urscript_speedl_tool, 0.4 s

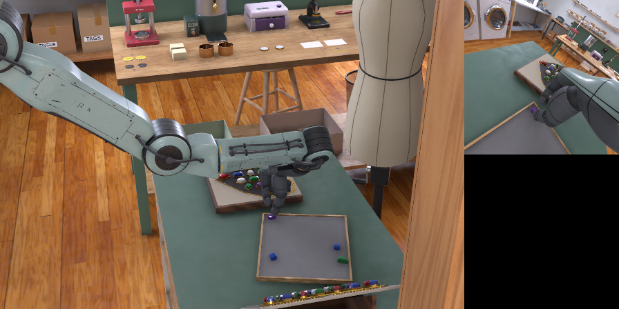R 73 944 1397, -12 99 -3, -40 -2 92, 9, tips 20 36 149, 21 76 150, 8 52 90, -13 49 79. Camera 993, -1 49 87, 100 3 0

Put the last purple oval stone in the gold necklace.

speedl(in_tool([-0.001, -0.007, 0.009, 0.00, 0.01, 0.00]), a=5)
rq_move(236)
set_thumb([0.000, 0.000, 0.000])
set_index([0.000, 0.000, 0.000])
set_middle([0.000, 0.000, 0.000])
set_ring([0.000, 0.000, 0.000])
